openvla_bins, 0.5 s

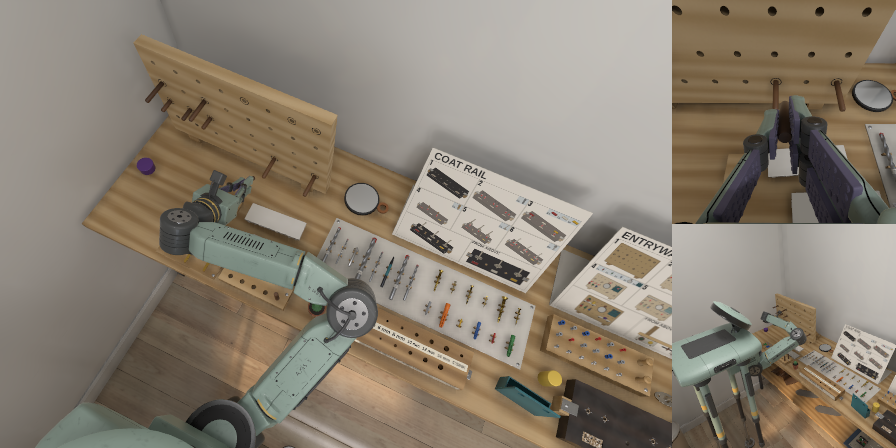R -226 -95 964, 30 -45 84, 91 40 -11, 8. Base. Camera 1100, 7 -40 -92

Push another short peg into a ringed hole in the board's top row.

116 55 117 194 158 120 0 128 128 128
